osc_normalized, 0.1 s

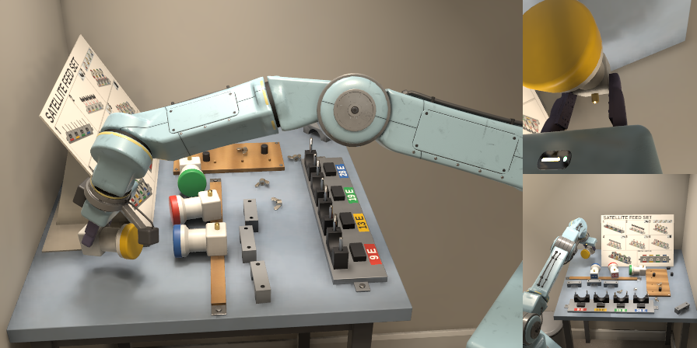R 737 414 89, 40 16 -90, -34 94 2, 43. Base. Camera -3 929 692, 53 -69 -49, -80 -61 -1

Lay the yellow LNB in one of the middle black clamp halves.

[-0.072, -0.120, 0.080, 0.037, 0.085, -0.204, 0.07, 0.000, 0.000, 0.000]
